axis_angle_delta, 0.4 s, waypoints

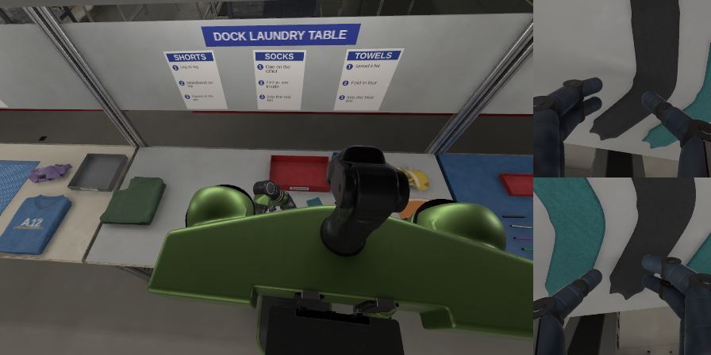R 341 -198 132, 0 0 -100, -3 -100 0, 42, tips 0 -30 145, 12 29 147, -12 29 147. L 421 124 147, 0 0 -100, 18 -98 0, 42, tips 0 30 145, 12 -29 146, -12 -29 147. Base. Camera -109 84 1248, 55 10 -83, 11 -99 -5

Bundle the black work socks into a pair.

right rotation: -1.00 0.05 0.03 0.1; gripper: 4.2; thumb: 0.0 0.1 0.0; index: 0.0 0.0 0.0; middle: 0.0 0.0 0.0
left rotation: -0.93 -0.36 0.02 0.1; gripper: 4.2; thumb: 0.0 0.0 0.0; index: 0.0 0.0 0.0; middle: 0.0 0.0 0.0
base: 0.0 -9.7 -0.2
